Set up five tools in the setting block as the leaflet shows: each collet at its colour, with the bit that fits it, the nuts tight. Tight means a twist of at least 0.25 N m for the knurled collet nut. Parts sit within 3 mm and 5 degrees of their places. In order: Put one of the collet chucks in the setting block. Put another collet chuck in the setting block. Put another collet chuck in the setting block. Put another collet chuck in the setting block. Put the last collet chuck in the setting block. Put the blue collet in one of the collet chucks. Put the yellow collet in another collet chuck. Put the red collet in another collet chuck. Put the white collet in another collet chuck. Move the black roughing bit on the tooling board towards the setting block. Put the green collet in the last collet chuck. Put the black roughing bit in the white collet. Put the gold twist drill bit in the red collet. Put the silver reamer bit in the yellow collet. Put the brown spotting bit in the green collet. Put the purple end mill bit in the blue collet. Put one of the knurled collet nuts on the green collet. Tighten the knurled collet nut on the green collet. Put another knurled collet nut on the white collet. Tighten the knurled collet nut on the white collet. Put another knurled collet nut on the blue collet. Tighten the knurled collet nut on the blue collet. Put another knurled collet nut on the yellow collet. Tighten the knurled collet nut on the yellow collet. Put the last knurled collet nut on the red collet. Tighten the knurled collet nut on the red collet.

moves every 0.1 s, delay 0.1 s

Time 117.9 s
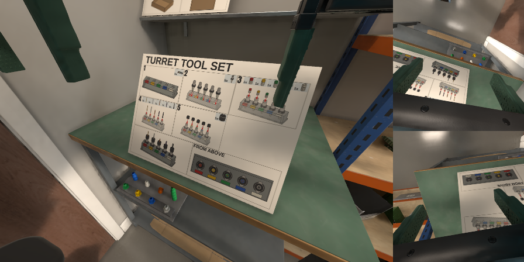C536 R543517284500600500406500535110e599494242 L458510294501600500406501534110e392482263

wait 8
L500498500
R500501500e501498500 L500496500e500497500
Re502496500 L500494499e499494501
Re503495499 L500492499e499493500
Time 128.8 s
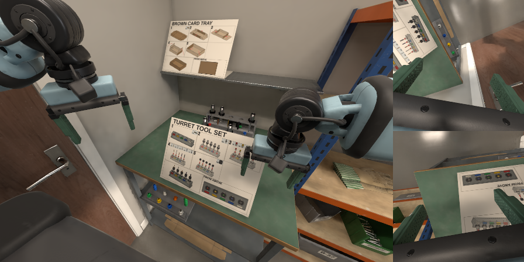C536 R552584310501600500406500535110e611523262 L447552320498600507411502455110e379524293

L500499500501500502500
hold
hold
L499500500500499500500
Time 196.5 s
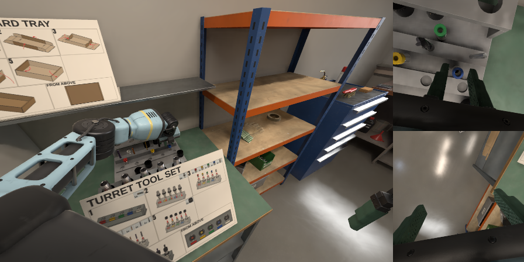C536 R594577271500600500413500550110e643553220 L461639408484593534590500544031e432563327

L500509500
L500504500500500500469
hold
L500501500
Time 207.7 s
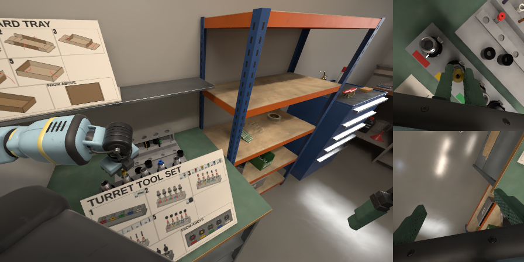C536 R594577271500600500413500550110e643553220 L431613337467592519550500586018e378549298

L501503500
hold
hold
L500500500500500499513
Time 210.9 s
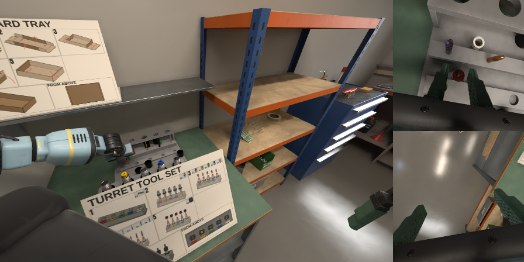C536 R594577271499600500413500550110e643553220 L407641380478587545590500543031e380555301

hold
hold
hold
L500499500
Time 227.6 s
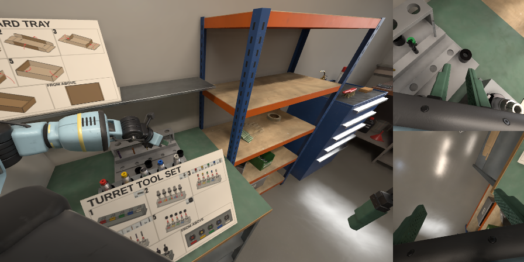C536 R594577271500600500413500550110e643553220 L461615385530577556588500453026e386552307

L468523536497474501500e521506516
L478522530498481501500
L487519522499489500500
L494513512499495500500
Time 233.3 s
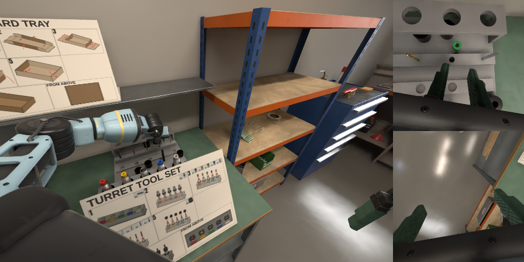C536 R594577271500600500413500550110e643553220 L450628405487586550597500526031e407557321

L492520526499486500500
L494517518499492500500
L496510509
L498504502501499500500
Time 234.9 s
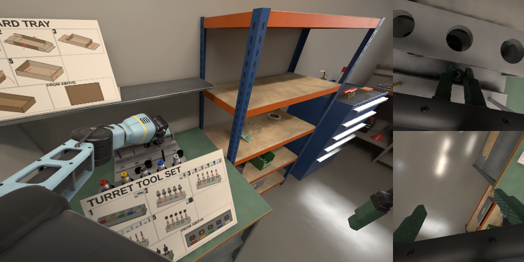C536 R594577271500600500413500550110e643553220 L445641417478587545590500544018e428567326

L501489498
L501478497
L501475496
L501480492501499501500
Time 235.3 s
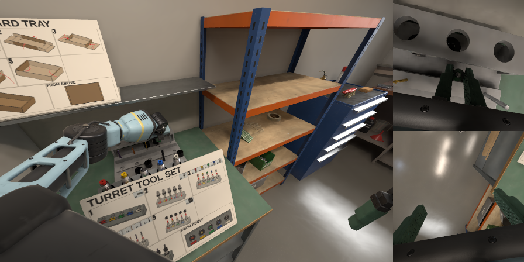C536 R594577271500600500413500550110e643553220 L446635416478586545590500544018e425565326

L502483484502496501500
L504485474503492502500
L504482462501487501500e479484495
L505477452500483500500
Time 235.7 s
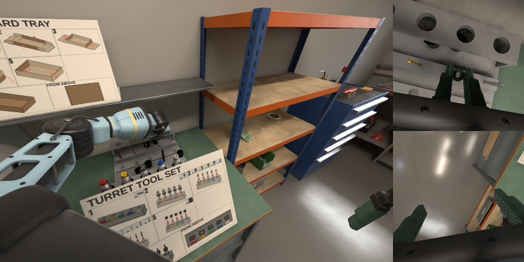C536 R594577271499600500413500550110e643553220 L447628407473584546586500551018e417559324

L505474445499480499500
L505474442498478499500
L505474441497478499500
L505474441497478499500e493489497
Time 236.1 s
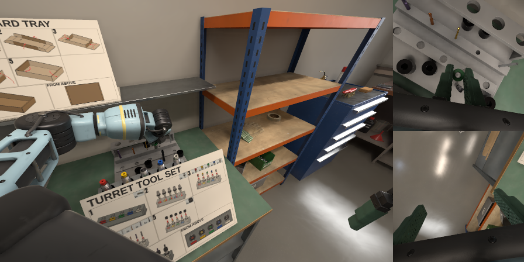C536 R594577271499600500413500550110e643553220 L449617384462585536567499574018e408553322

L506475442498477499500e495490498
L506476444499478500500e498491499
L505480451499481500500e500488500
L505484462499485500500e502482501
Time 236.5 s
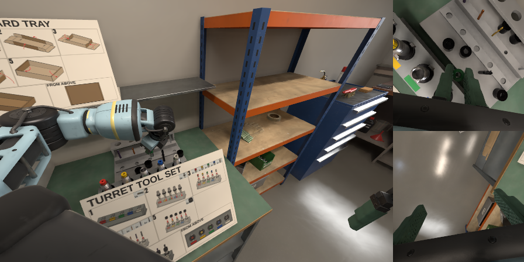C536 R594577271499600500413500550110e643553220 L452605357454586520537498593018e405547320

L504495472498489500500e504484501
L503502482499492500500e504489501
L501503491e503494501
L500503497499499500500
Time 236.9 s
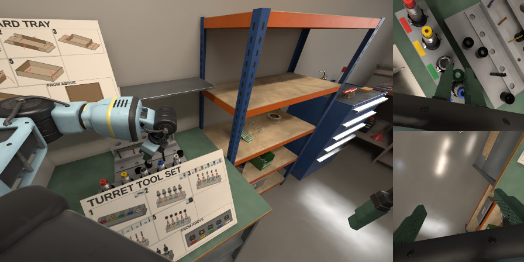C536 R594577271500600500413500550110e643553220 L453604349452587514526499597018e406543321

L501499500
hold
hold
hold
L494502496
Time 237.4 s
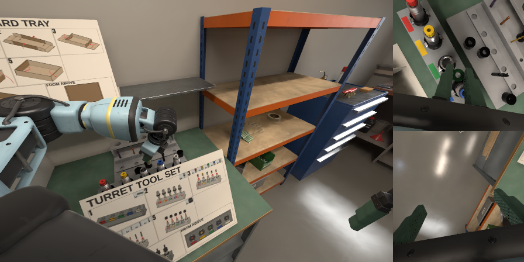C536 R594577271500600500413500550110e643553220 L453604348452587513526500597018e406542321

L487503492499500500500
L484503491
L486503492
L492509495
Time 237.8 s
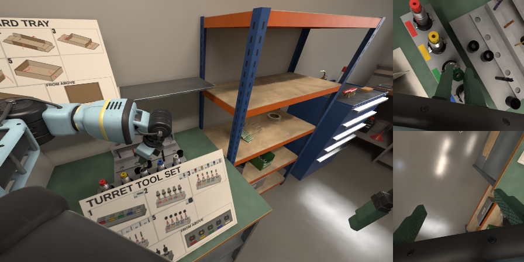C536 R594577271499600500413500550110e643553220 L449605345452587512526501597018e402543318

L498514499
L500512500
L500507500
L500505500
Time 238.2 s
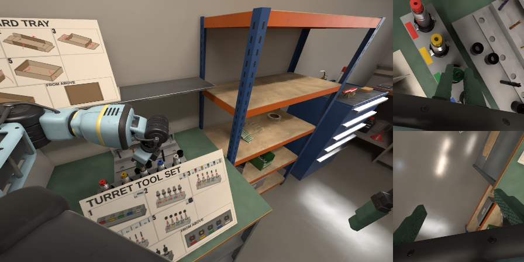C536 R594577271499600500413500550110e643553219 L447610344452587512526501597018e400545317

L500504500
hold
hold
L500500500
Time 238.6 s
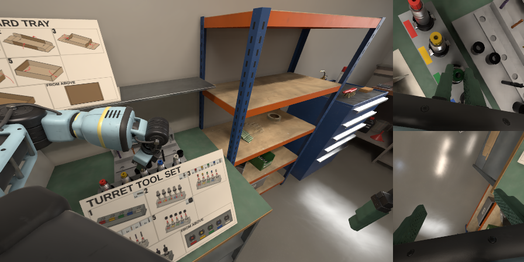C536 R594577271500600500413500550110e643553220 L447611344452587512526501597018e400546318

hold
L500501500
L500507500
L500512500
L500509500
hold
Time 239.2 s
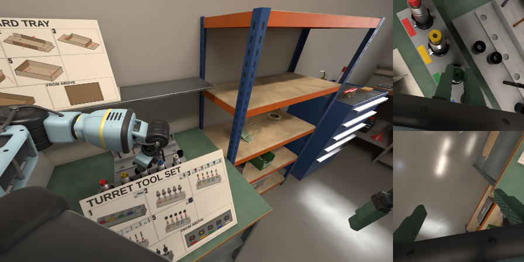C536 R594577271500600500413500550110e643553220 L447614344452587512526501597018e401547318

L500501500
hold
L500501500500500500513
hold
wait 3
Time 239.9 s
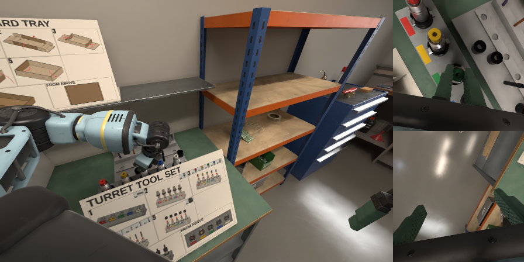C536 R594577271499600500413500550110e643553220 L447615344452587513526500597019e401547318

hold
L500498500
L500489500
L501479502499501499495
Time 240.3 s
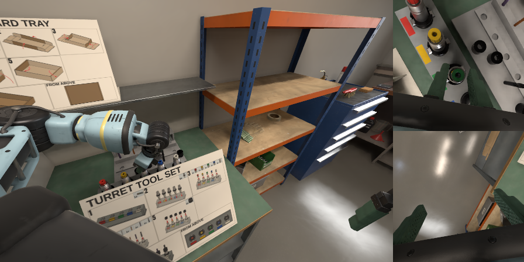C536 R594577271500600500413500550110e643553220 L447614344452587512526501597031e401547318

L506480509499504498500
L511489517499507496500e503491501
L516503528497512492500e505496502
L519515537496517489500
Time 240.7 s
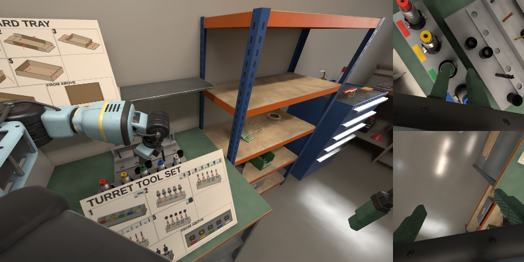C536 R594577271500600500413500550110e643553220 L451609352460590515536501593026e402544319

L521530541494521488500
L521540543493523487500
L519544541492523487500
L516542537492521489500
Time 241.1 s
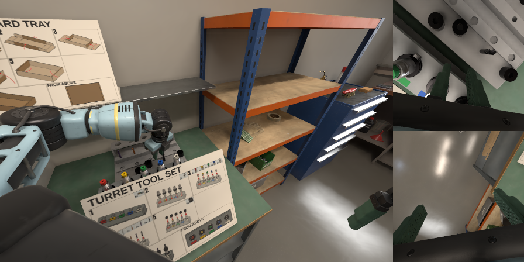C536 R594577271500600500413500550110e643553220 L459622368479597515561501579026e405549320

L509534530494515492500
L502526522496509494500
L500515512
hold
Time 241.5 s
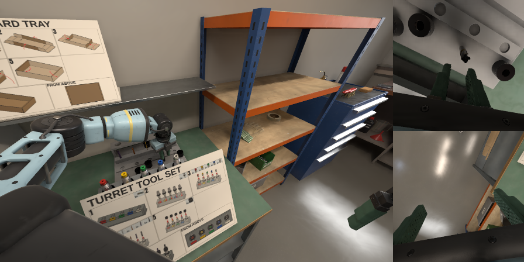C536 R594577271500600500413500550110e643553220 L462635379492599509575501566026e413557323

hold
hold
L500502501500495500500
L499503503500489500500
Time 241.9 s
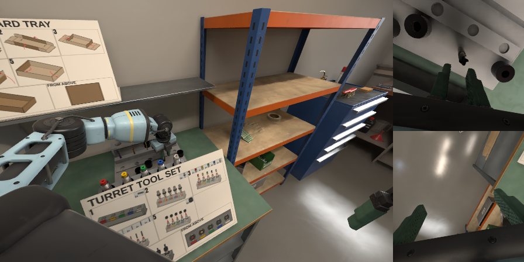C536 R594577271500600500413500550110e643553220 L462636380492599509575500566026e413558324

L497504505500491500500
L493505507500495500500
L490506510
L489506510
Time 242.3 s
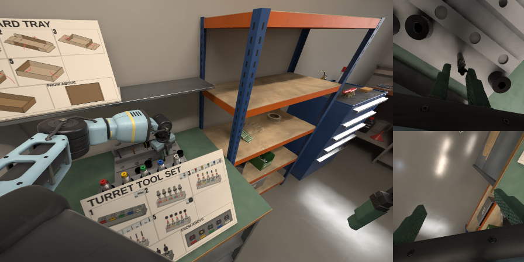C536 R594577271499600500413500550110e643553220 L460638382491599508567500574026e415559324

L492504507
L496502504500500500474
hold
hold
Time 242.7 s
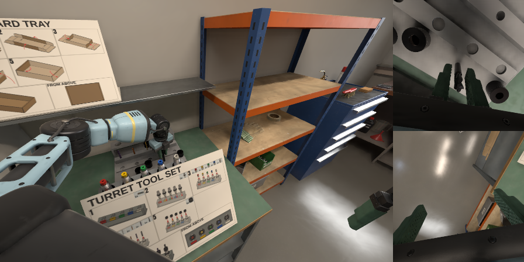C536 R594577271500600500413500550110e643553220 L457639385491599508567500574012e415560324

hold
L500499500
L500489500e497491501
L500478499
L502473497501500501500
